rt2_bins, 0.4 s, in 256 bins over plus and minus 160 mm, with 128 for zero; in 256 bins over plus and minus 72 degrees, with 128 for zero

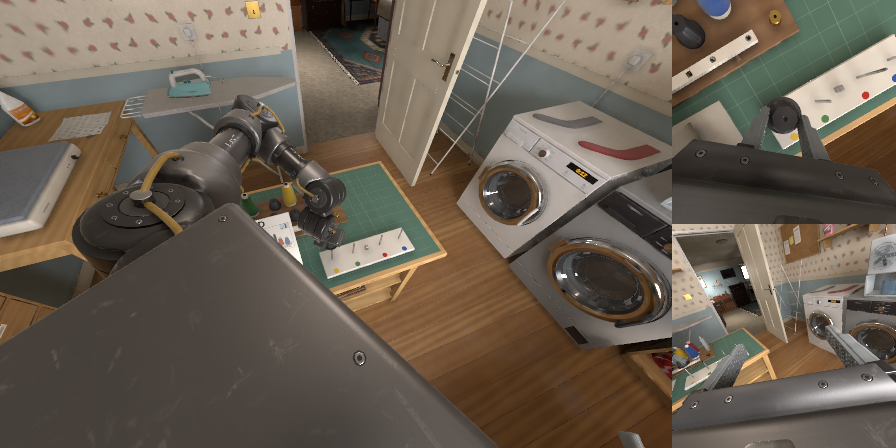R 371 -360 1135, 88 47 -7, 47 -88 0, 110. L 384 339 932, 34 13 -93, 35 -94 -1, 40. Base. Head 43 54. Camera 104 50 1578, 43 40 -81, 68 -73 0

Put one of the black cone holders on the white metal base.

0 128 128 128 128 128 128 0 121 118 123 128 128 126 194 128 128 128 128 128
